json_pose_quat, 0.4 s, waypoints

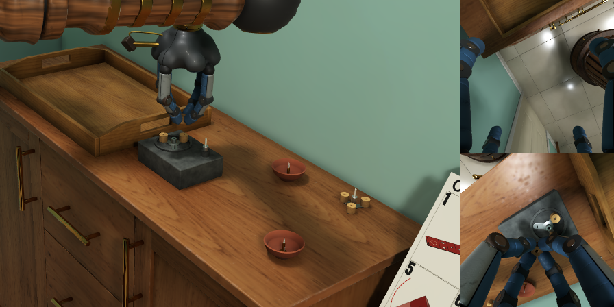R 713 38 126, 0 0 -100, 98 18 0, 12, tips 0 -16 178, 16 0 179, 0 15 178, -16 -1 179. L 476 556 365, 5 -3 -100, 26 -96 4, 195, tips 0 110 179, 110 0 179, 0 -110 179, -110 0 179. Camera -202 -1023 758, 63 63 -45, 73 -68 7
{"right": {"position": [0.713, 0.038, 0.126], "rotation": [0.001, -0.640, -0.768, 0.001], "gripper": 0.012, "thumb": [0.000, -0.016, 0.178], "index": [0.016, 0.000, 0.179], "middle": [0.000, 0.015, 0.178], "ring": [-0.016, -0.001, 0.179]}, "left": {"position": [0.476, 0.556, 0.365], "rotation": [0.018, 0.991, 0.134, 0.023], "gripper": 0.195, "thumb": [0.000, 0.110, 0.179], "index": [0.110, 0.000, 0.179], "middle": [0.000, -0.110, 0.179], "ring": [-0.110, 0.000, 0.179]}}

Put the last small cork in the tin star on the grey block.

{"right": {"position": [0.703, 0.046, 0.091], "rotation": [0.000, -0.647, -0.763, 0.001], "gripper": 0.000, "thumb": [0.000, -0.005, 0.172], "index": [-0.002, -0.002, 0.168], "middle": [-0.001, -0.001, 0.168], "ring": [0.002, 0.000, 0.168]}, "left": {"rotation": [0.018, 0.991, 0.134, 0.022]}}
